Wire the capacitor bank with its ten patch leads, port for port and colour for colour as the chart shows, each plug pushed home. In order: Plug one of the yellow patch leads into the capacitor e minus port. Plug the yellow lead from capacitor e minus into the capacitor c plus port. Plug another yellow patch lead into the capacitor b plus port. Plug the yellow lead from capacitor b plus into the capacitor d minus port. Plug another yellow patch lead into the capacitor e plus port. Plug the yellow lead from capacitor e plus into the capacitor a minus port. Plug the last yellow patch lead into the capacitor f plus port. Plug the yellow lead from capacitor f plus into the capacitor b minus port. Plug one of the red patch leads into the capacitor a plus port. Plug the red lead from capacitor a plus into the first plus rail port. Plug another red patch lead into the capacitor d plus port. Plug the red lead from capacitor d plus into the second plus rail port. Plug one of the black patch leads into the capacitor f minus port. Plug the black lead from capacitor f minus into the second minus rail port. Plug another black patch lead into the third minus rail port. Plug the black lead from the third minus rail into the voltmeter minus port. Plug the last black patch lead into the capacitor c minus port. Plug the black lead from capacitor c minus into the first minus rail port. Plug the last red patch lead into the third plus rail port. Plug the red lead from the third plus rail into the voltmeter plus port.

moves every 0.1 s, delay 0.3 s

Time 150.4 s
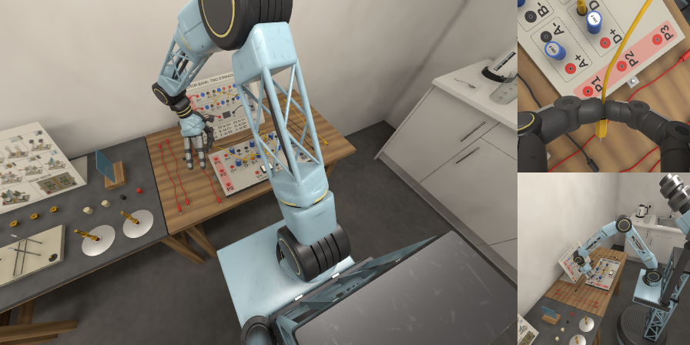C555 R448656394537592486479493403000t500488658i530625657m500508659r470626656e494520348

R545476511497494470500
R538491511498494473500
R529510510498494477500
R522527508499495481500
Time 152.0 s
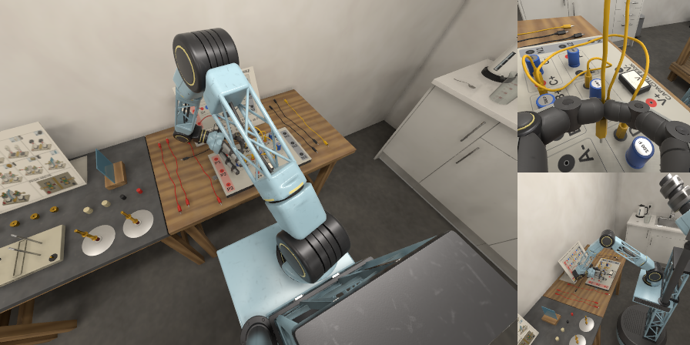C555 R484668402594534493493496400000t500489658i530625657m500508659r470626655e470550364

hold
R497499505
R493498511
R489497518
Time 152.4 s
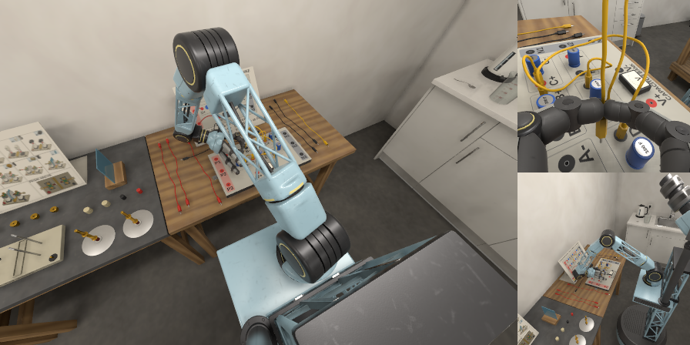C555 R484668402594534493493496400000t500489658i530625657m500508659r470626655e470550364

R487496521
R489498520
R492502515
R498506508
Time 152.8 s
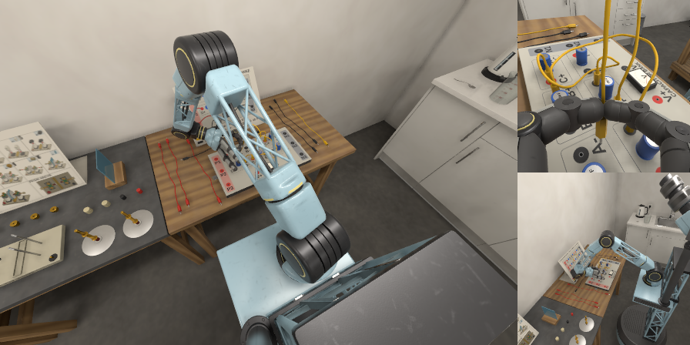C555 R479667409594534492493496400000t500489658i530625657m500508659r470626655e469553366

R502508502
R503506499
hold
hold
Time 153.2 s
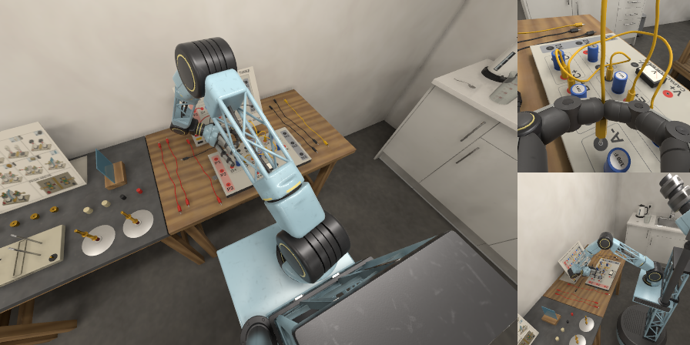C555 R478669413594534492493496400000t500489658i530625657m500508659r470626655e468556368

hold
hold
hold
R500503500
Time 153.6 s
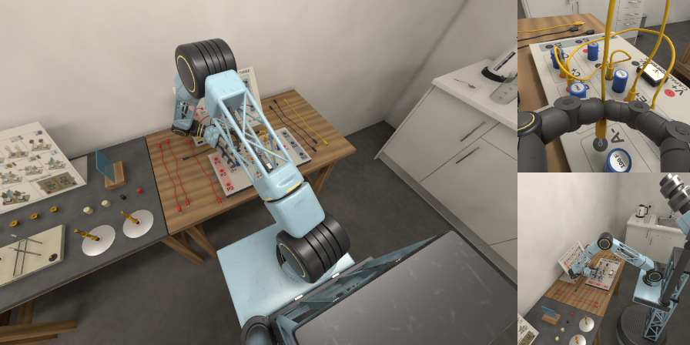C555 R478670412594534493493496400000t500489658i530625657m500508659r470626655e468557368

R501506500
R502507500
R503506500
R503507500
R502507500499500501500
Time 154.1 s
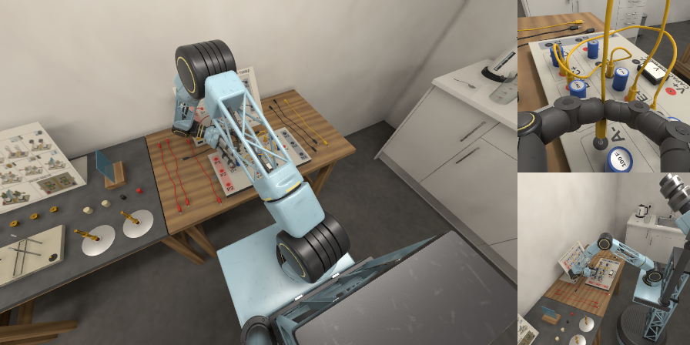C555 R478671412594534493493496400000t500489658i530625657m500508659r470626655e468557368

R498504500499500503500
R494502499499500507500
R491502499500500509500
R492503499500500509500
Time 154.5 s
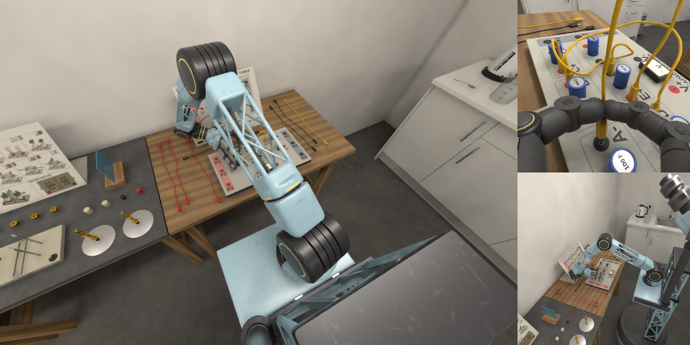C555 R479674413593535492493495400000t500489658i530625657m500508660r470626655e468558369

R493505499499501508500
R493507499499501508500
R493509500499500506500
R495513499499500503500
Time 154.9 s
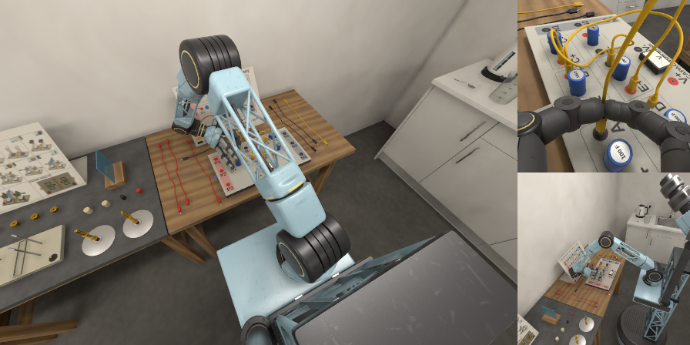C555 R477674412589546492494494400000t500488658i530625657m500509660r470626655e471554369

R500512499
R503509500
R502508501
R499508501
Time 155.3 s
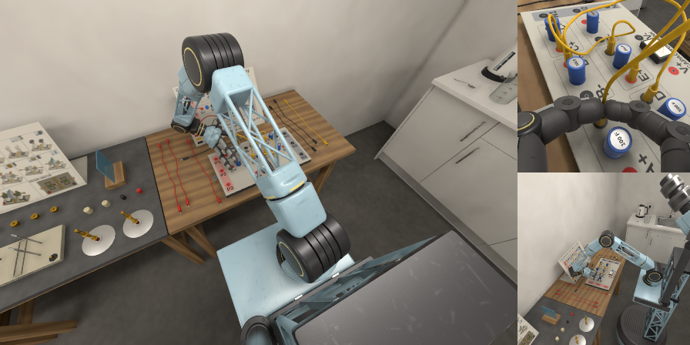C555 R475676412586549491493494400000t500488658i530625657m500509659r470626655e472554369

R499508499
R499508497
R499508498
R499508499
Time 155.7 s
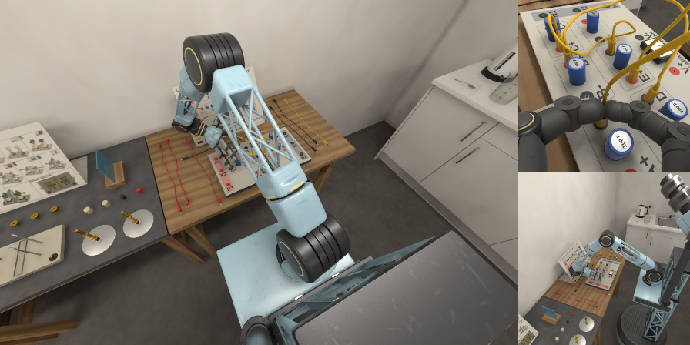C555 R475676413586550491493494400000t500489657i530625657m500509659r470626655e472554370

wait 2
R499506500t500495500i500501499m500505501r500499501
R499504501t500490501m500510502
R498502502t500487501m500514502
R499498501t500487501i500501499m500510501r500499501
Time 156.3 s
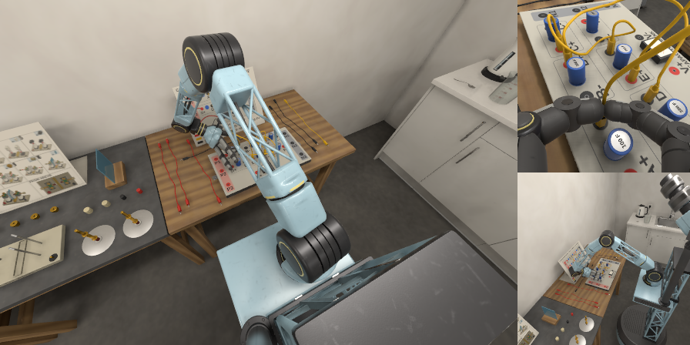C555 R475676413586550491493494400000t500488657i530625657m500509659r470626655e472554370

R497494501t500494501m500503500
R492491501t500501500m500499500
R484488501501500501500t500503500m500498500
R478485502502500502500
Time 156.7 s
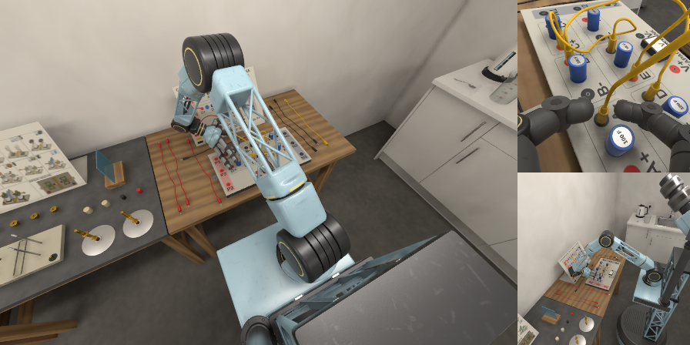C555 R474676413586550491493493400023t500475658i530624658m500522660r470625657e472554369

R479481502506500508500
R483480501510500514500
R490478500515499520500e536454484
R492479500517498523500e553451487
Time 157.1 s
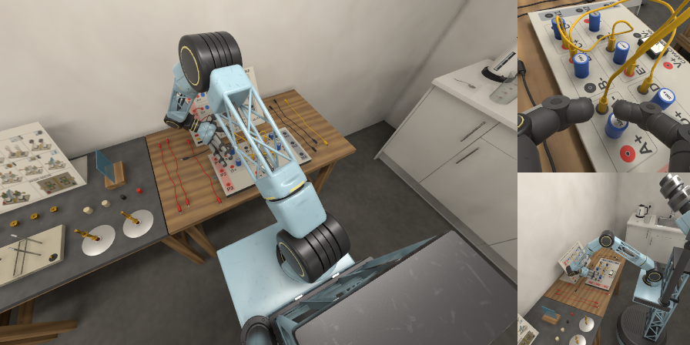C556 R467670413584554493494497400019t500478658i530624658m500520660r470625657e472550366

R494479501518497525500e561452485
R495479500518495525500e560455480
R494479499517493524500e550456469
R494478500516492523500e539457459
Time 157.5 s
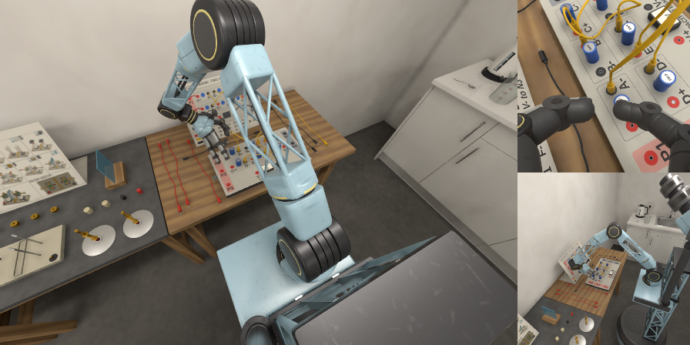C555 R462663414567574508494516401018t500478658i530624658m500520660r470625657e484536361

R494477499515491522500
R495472499512491520500
R497466499508492517500
R499461501502495511500
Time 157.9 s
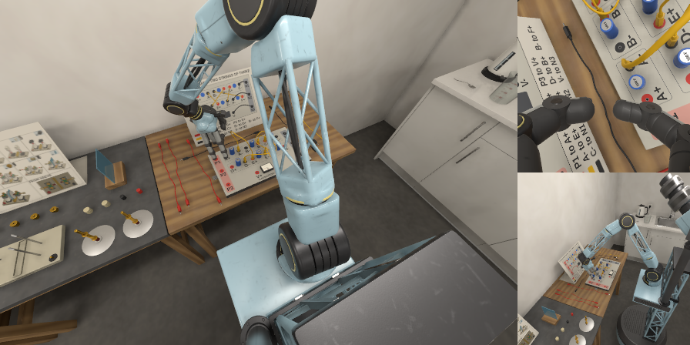C555 R459654415538586533494538408018t500478658i530624658m500520660r470625657e504518349

R502460503496498506500
R508468510492499505500
R515478517490500506500
R523489525490500509500e520500504
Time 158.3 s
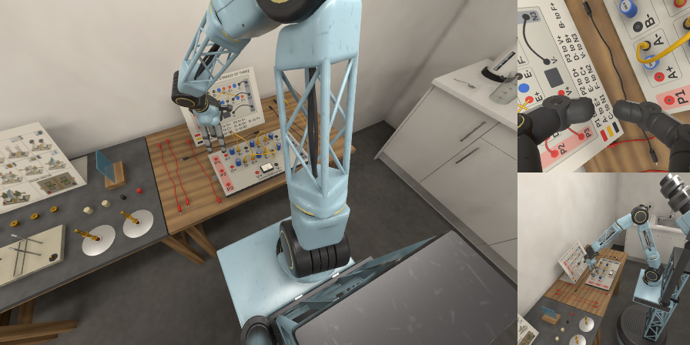C555 R457640415517588544494545411018t500478658i530624658m500520660r470625657e515506331

R527496530490501511500e518501507
R533499534491502511500e521505515
R539502539491504511500e528510524
R545505543491505510500
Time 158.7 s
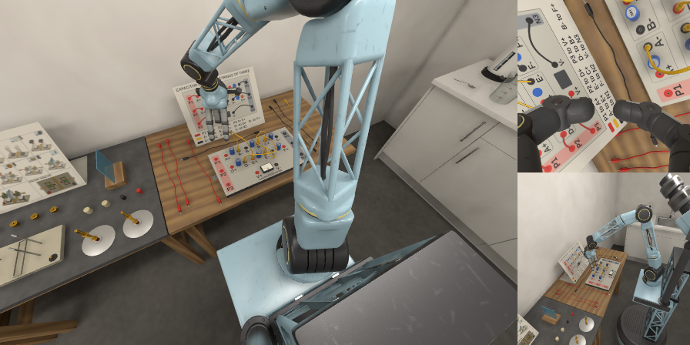C555 R465632424505595530489530405018t500478658i530623658m500520660r470625657e525504329

R549508545491506510500
R551510547492508508500
R553513548493509507500
R553516547494510505500
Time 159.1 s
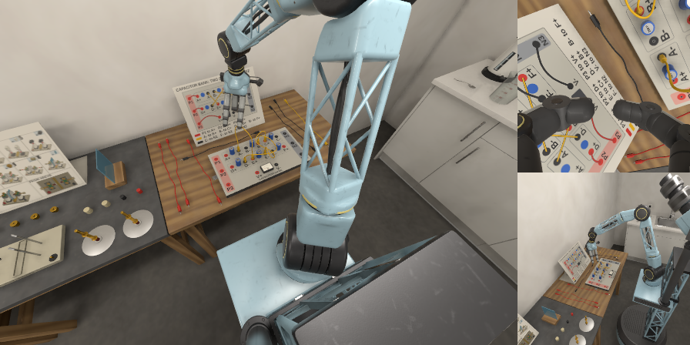C555 R483633440493598517479516403018t500478658i530624658m500520660r470625657e538509340

R553517546495510504500
R552518547495510503500
R551520547496511502500
R550523547497512501500
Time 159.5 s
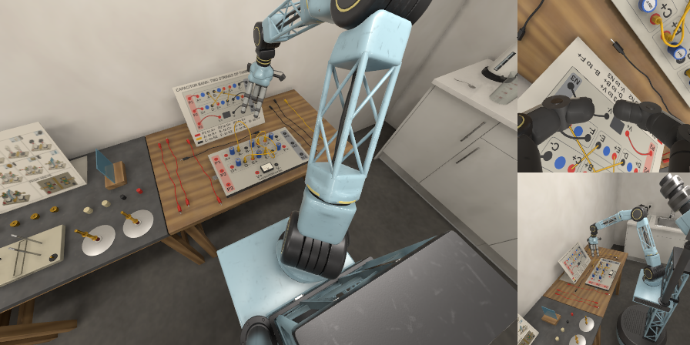C555 R502638457487599510467505406018t500478658i530623658m500520660r470625657e548517352

R549524547497513500500
R548525548497514499500
R545528549498515499500
R541530550499516500500
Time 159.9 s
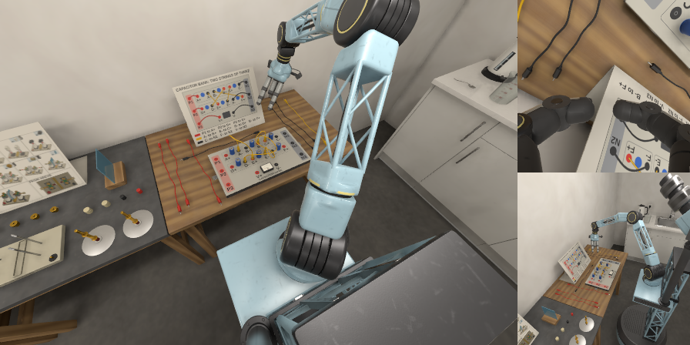C555 R526648479485599505450496414018t500478658i530623658m500520660r470625657e558536371

R535532551500518500500e496554536
R528534550500520500500e484555535
R514532546502520501500e481550529
R502528540504520502500
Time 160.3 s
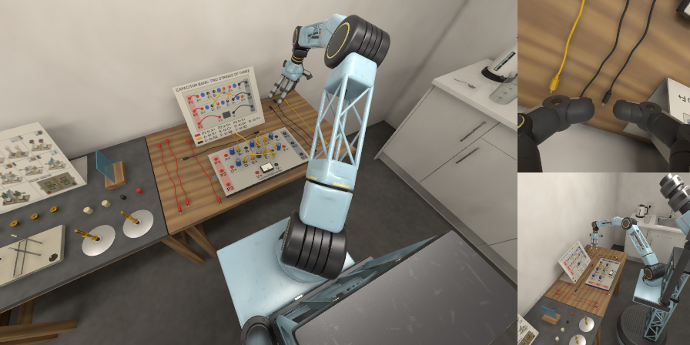C555 R542659497486599504434493425018t500478658i530623658m500520660r470625657e561552383

R495521529505516501500
R491514519505511501500
R492505509504506500500
hold
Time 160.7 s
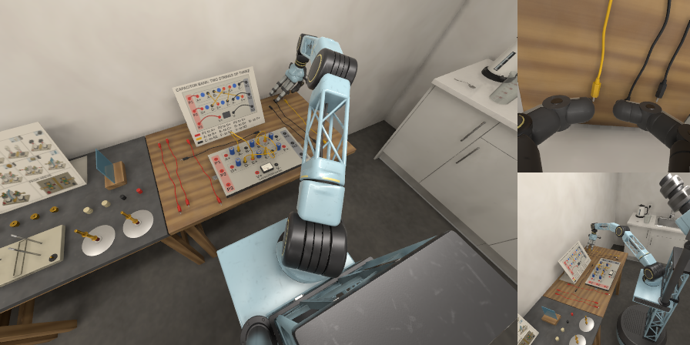C556 R548673516485598510415492449018t500478658i530623658m500520660r470625657e554578396

hold
hold
hold
hold
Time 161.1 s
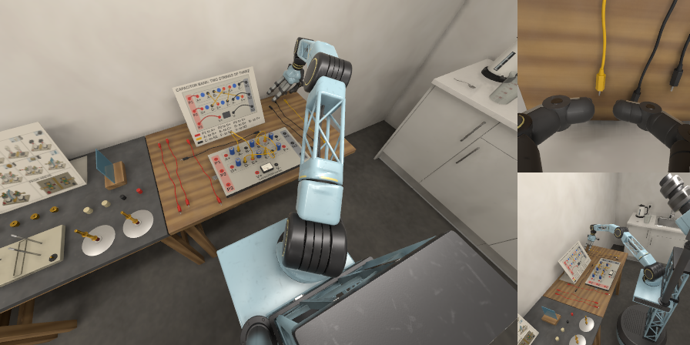C555 R546674519486598513412493453018t500478658i530623658m500520660r470625657e553578397

R500506498500501500500
R501514495500502500500
R502525492500503500500
R503531491500503500500
R502531493500502501500
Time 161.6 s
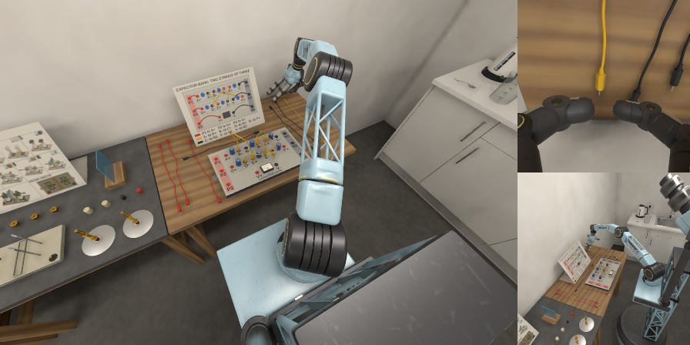C555 R546675519486598514412494453018t500478658i530623658m500520660r470625657e553578397

R501526497
R500518499
R499512500
R500506500
